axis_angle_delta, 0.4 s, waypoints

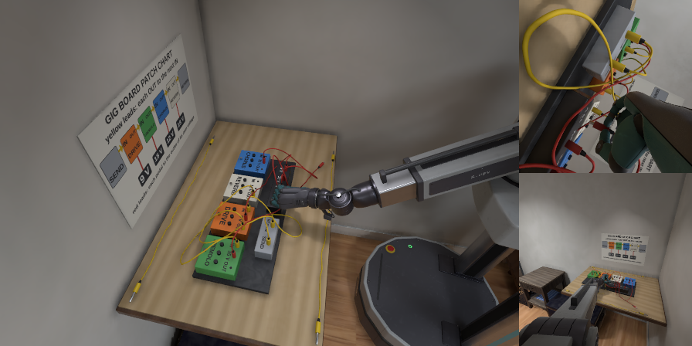R 730 175 115, 69 -65 -30, 67 74 -5, 0, tips 17 38 104, 21 57 103, 7 33 70, -8 28 64, -17 31 57. Base. Camera 548 820 902, 25 -64 -72, -94 -35 -1

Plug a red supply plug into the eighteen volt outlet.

position: 0.0 0.0 -0.7; rotation: 0.58 0.80 -0.15 0.2; thumb: 0.1 0.6 -0.5; index: 0.0 -0.4 -0.2; middle: 0.0 0.0 0.0; ring: 0.0 0.0 -0.1; little: 0.1 0.0 0.1
base: 0.0 0.0 0.0
